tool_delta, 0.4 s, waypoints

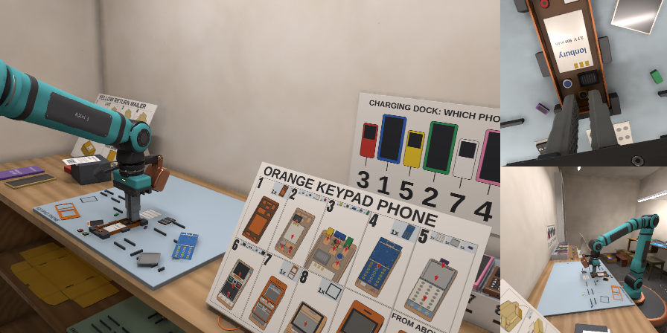R -300 459 1032, 0 100 0, -76 0 65, 12. Base. Camera 496, 1 28 96, 100 -5 0

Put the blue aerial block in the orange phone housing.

R499500490500500500500 B500500500
